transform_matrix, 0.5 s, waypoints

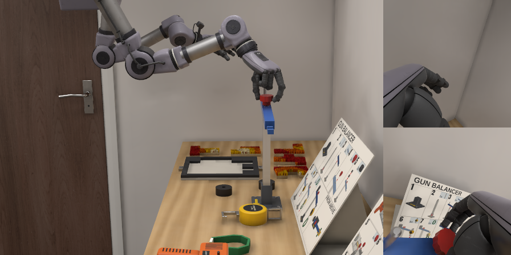R 571 -289 341, -1 0 -100, 85 -53 -1, 45, tips 14 17 124, 23 77 126, 5 76 125, -11 40 61, -27 39 55. L 465 261 414, 81 -13 -58, -31 -92 -22, 96, tips 15 12 123, 26 -105 124, 5 -106 125, -16 -106 122, -40 -102 103. Base. Camera 479 -2003 650, -8 97 -23, 100 7 -3
right matrix: 0.525 0.851 -0.007 0.571 0.851 -0.525 0.000 -0.289 -0.004 -0.006 -1.000 0.341; gripper: 0.045; thumb: 0.014 0.017 0.124; index: 0.023 0.077 0.126; middle: 0.005 0.076 0.125; ring: -0.011 0.040 0.061; little: -0.027 0.039 0.055
left matrix: 0.504 -0.311 0.805 0.465 -0.356 -0.925 -0.135 0.261 0.787 -0.219 -0.577 0.414; gripper: 0.096; thumb: 0.015 0.012 0.123; index: 0.026 -0.105 0.124; middle: 0.005 -0.106 0.125; ring: -0.016 -0.106 0.122; little: -0.040 -0.102 0.103
base: 0.000 0.000 0.000

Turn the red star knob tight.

right matrix: -0.504 0.864 0.000 0.570 0.864 0.504 0.003 -0.288 0.002 0.002 -1.000 0.342; ring: -0.011 0.040 0.066; little: -0.027 0.038 0.059
left matrix: 0.504 -0.310 0.806 0.465 -0.355 -0.925 -0.134 0.261 0.787 -0.219 -0.577 0.414
